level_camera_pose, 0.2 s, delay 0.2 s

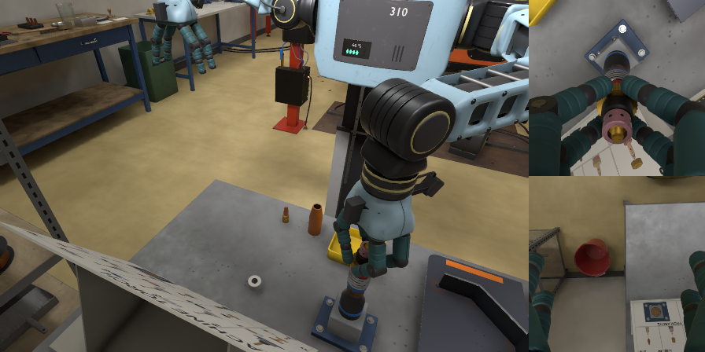R -185 207 724, 0 100 0, 88 0 -48, 112, tips 19 -66 131, 19 66 131, -19 66 131, -19 -66 131. L 143 361 290, 0 100 0, 36 0 -93, 5, tips 19 10 129, 19 -11 130, -19 -12 130, -19 12 130. Base. Camera 554, 0 59 81, 100 0 0
R454552431500600500588500452112t500500500i500500500m500500500r500500500 L536590322500600500536500407005t500500500i500500500m500500500r500500500 B500500500

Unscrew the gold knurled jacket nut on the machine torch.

L536590322500600500599500486000t499491496i500516492m500516492r500483492
